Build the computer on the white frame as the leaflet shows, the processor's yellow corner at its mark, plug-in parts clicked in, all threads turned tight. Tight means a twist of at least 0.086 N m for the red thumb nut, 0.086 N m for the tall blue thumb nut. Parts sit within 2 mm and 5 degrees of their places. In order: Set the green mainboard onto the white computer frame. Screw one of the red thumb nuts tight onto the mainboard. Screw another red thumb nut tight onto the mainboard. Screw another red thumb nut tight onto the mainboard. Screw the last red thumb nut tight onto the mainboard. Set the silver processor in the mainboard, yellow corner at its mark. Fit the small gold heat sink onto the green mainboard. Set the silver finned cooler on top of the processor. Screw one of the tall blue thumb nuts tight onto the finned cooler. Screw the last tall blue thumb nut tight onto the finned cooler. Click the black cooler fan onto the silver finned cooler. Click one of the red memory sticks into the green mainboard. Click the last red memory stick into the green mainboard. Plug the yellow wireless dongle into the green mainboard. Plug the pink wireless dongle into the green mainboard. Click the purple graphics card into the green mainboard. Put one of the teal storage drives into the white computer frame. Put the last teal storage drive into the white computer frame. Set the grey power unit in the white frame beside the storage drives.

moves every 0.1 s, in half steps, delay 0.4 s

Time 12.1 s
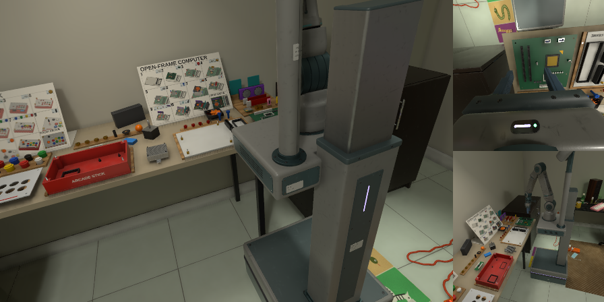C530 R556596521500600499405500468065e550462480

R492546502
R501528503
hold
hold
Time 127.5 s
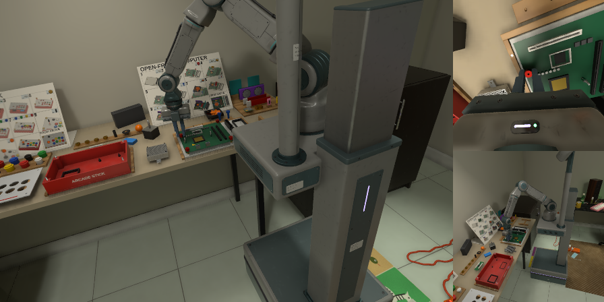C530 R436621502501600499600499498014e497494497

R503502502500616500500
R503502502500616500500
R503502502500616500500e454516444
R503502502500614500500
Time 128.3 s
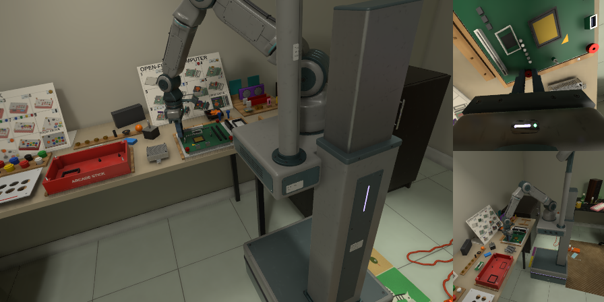C530 R436621502500600499489499401014e489491481

R503502502500616500500
R504502500500616500500
R504502500500614500500
R504502500500614500500
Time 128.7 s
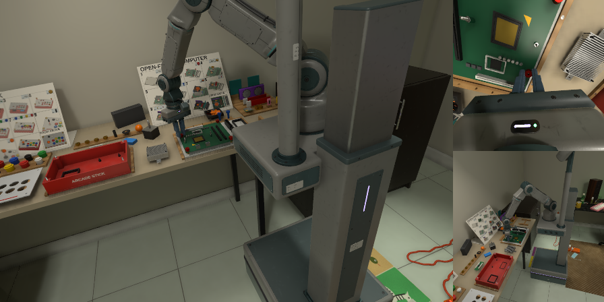C530 R436621503500600499419500441014e485491473

R504502500500616500500e461538437
R504502500500616500500
R504502500500616500500
R503502499500614500500
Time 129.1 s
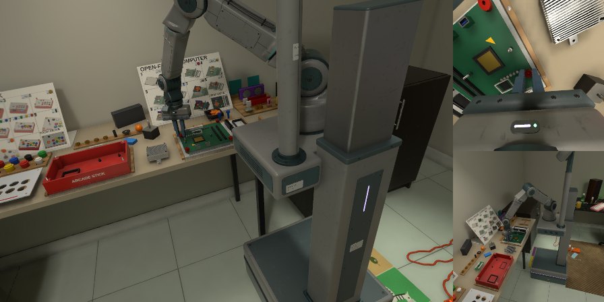C530 R436621503500600500402500520014e481493465

R503502499500614500500
R503502499500616500500
R502502501500616500500
R502500501500616500500e469554444
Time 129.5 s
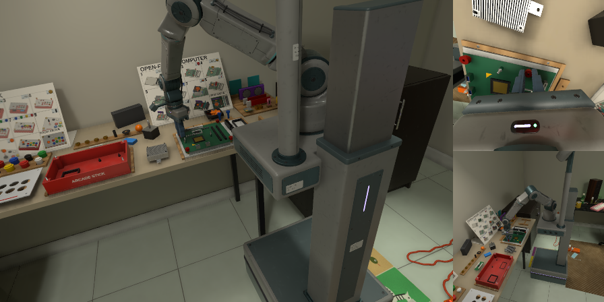C530 R437621503500600500449500586014e477496456

R502500501500616500500
R502500501500616500500
R502500501500590500500
R502500501500546500500
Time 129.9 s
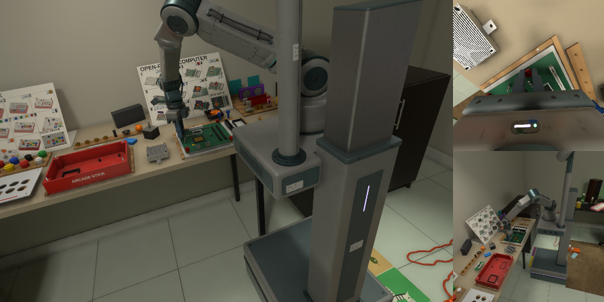C530 R437621502500600500529500596014e474501448

hold
hold
R502500501500500500511
hold
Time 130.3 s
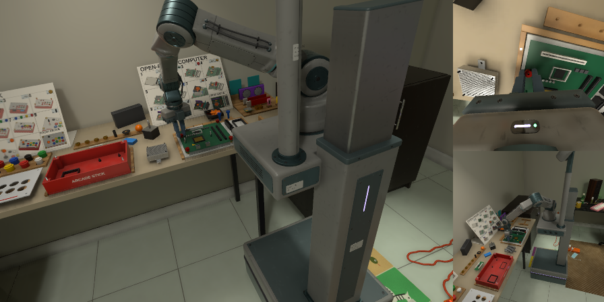C530 R436621502501600500584499554014e471507441

hold
hold
R503502502500492500500
R503502502500456500500
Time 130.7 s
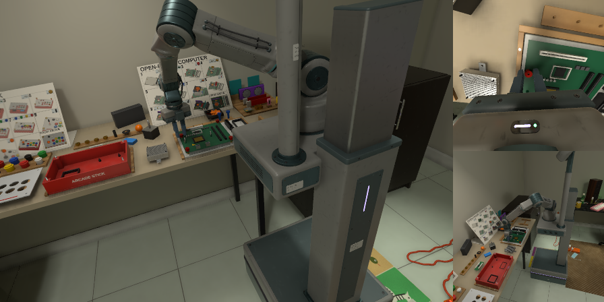C530 R436621502501600500585499552025e471507440

R503502502500416500500
R505500503500396500500e499500513
R505500503500392500500
R504500500500390500500
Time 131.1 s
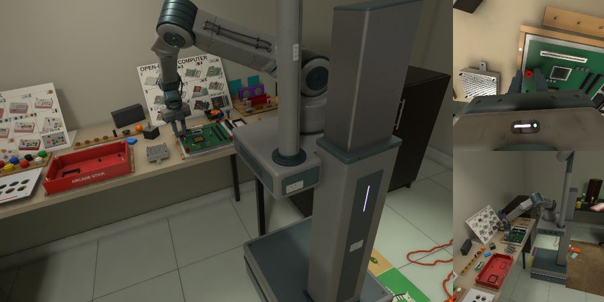C530 R436621502501600500582499557025e471507440

R503500502500390500500
R503500502500390500500
R503500502499392502500
R503500502499392502500
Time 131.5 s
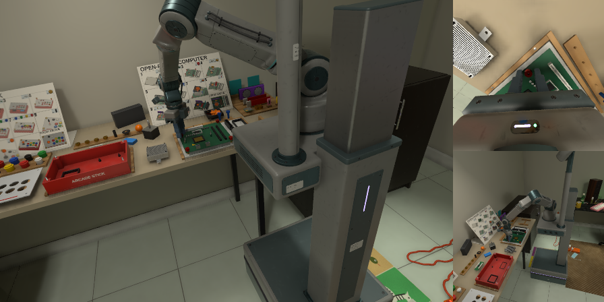C530 R436621502501600501523499597025e473503445

R503502502500392500500
R502502501500390500500e496510518
R502502501500390500500
R503500502500390500500
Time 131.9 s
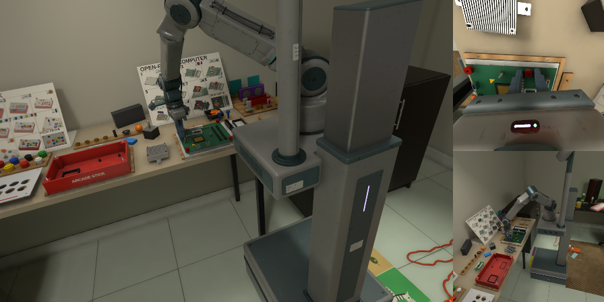C530 R437620502500600500448500585025e477497453

R502500504500392500500
R502502501498392499500
R502502501498392499500
R502502501500390500500
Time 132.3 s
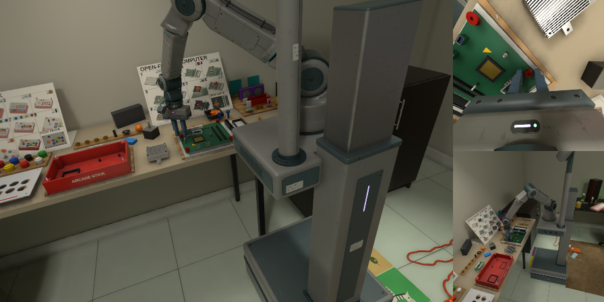C530 R436621502500600500403500523025e480494461

R502502501500390500500
R503502499500392500500
R503502499500392500500
R504502500500392500500
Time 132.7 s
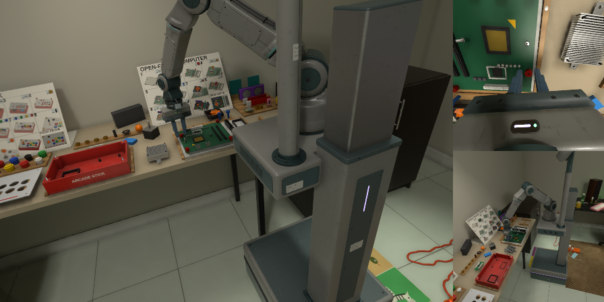C530 R436621503501600500415500447025e484492469

R503502502500392500500
R502502501500392500500
R503502499498390499500
R503502499498390499500e494522522
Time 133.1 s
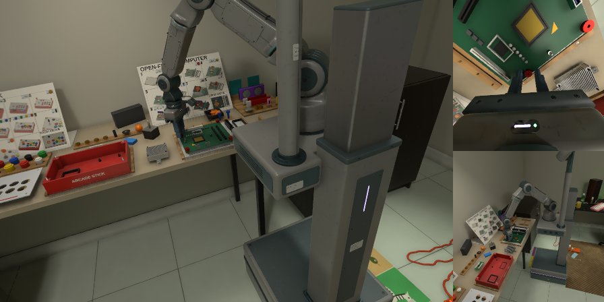C530 R436621502501600500477500403025e488491477

R504502500500392500500
R503502499499392502500
R504502500499392502500
R503502502500392500500
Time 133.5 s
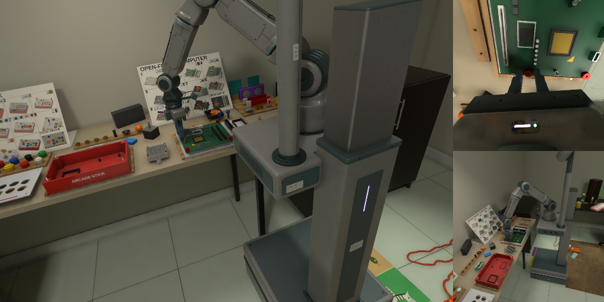C530 R436621502501600500553499415025e491491485

R503502499500392500500
R503502499500390500500
R503504502500398500500
R503504502500434500500
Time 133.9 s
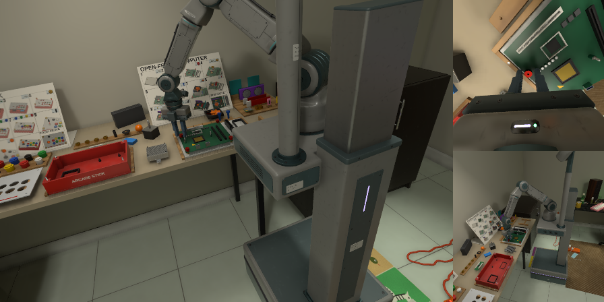C530 R436621502501600500597499477025e495493492

R502502501
hold
hold
R503500502499500502485
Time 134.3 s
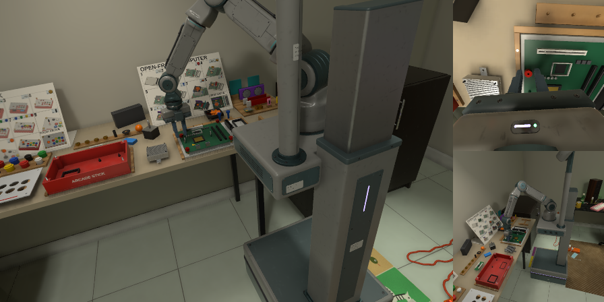C530 R436621502501600500587499549025e499495500

hold
hold
hold
R503500502500502500496
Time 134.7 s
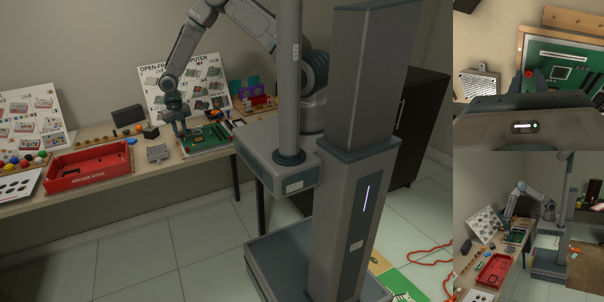C530 R436621502501600500585499553024e500496501

R503500502500502500505
R502500501500524500500
R502500501500564500500
R502500501500596500500
R502500501500608500500e454504449
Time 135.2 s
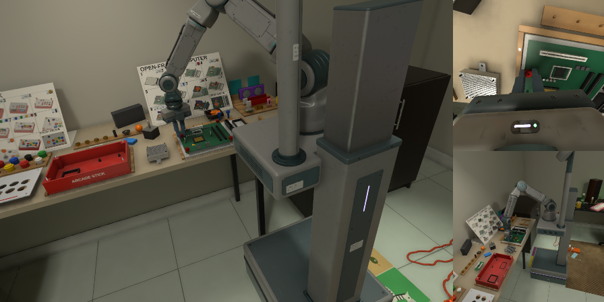C530 R436621502501600500585500552014e500496501

R502500501500610500500
R503500502500608500500
R503500502500608500500
R503500502501608498500
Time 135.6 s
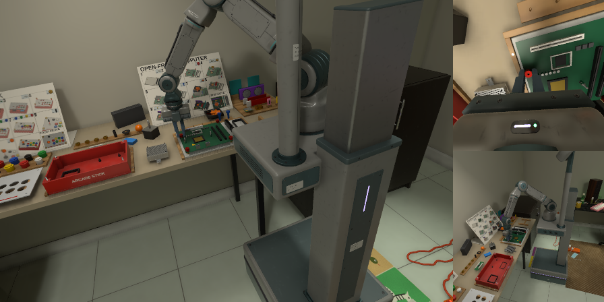C530 R436621502501600499600499506014e498494498

R503500502501610498500
R503500502500610500500
R503500502500608500500
R503500502500608500500
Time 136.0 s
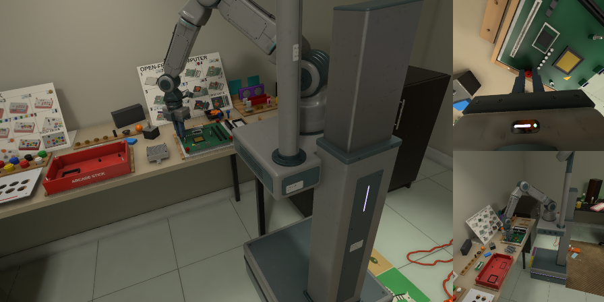C530 R436621502500600499575499434014e494492490

R503500502500610500500
R503500502500610500500
R503500502500608500500e457522444
R503500502500608500500
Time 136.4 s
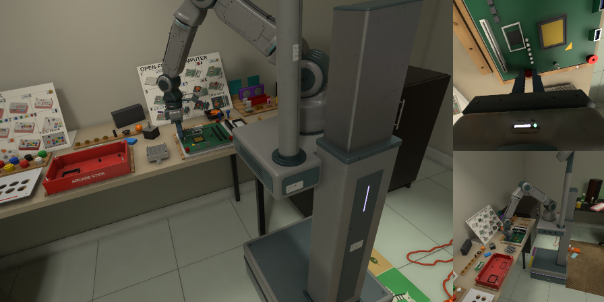C530 R436621502501600499506499400014e490491482

R503500502500608500500
R503500502500608500500
R504500500500610500500
R504500500500610500500
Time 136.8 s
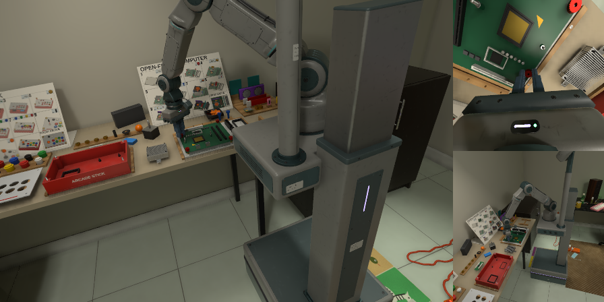C530 R436621503500600500434500425014e486491474

R504500500500608500500
R504500500500608500500
R504500500500608500500
R504500500500610500500
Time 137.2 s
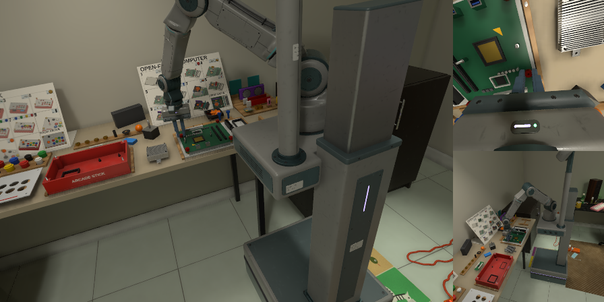C530 R436621503500600500400500494014e482493466

R504500500500610500500e465542442
R504500500500610500500
R504500500500608500500
R502500501500608500500
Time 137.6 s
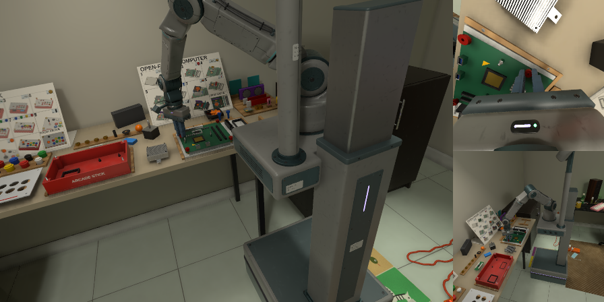C530 R436621503501600500425500566014e479495459

R502500501500610500500
R502500501502610501500e471550447
R503500502502612501500
R504500500500612500500
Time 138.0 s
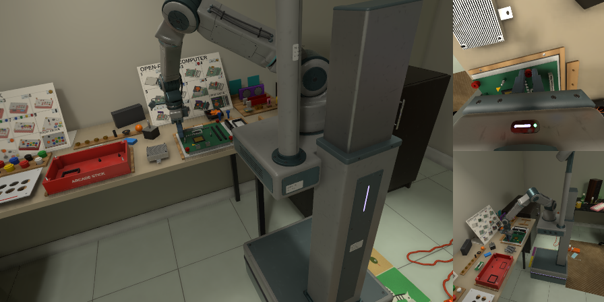C530 R437621502501600500493500600014e475499450

R504502500500586500500
R502502501500544500500
hold
hold
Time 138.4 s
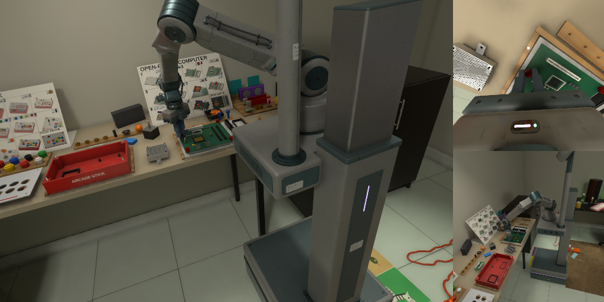C530 R436621502501600501566499575015e472504443

hold
R502502501500502500510
hold
hold
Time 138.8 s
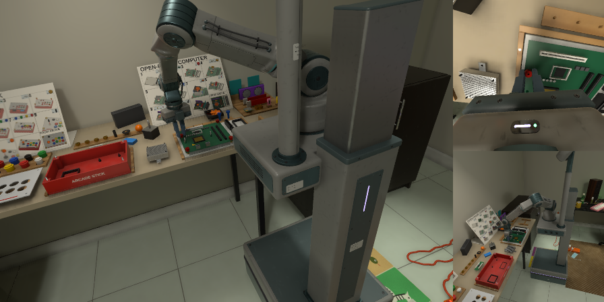C530 R436621502501600500585499553014e470507440

hold
R504490500500494500500
R504474500500488500500
R509456505500478500530
R519444514500468500500e511482493
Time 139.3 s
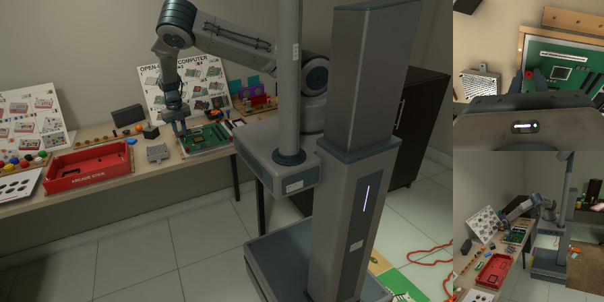C530 R436621502501600500585499552024e470507440

R540450531499462502500e513478506
R564470548499460502500e512480526
R583490564500462500500
R591500569500464500500
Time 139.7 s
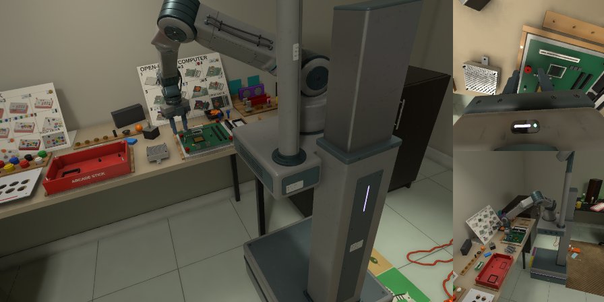C530 R437614503501600501579499562053e472504440

R593504570500464500500
R595506572500464500500
R593506570500464500500
R595506572501464498500
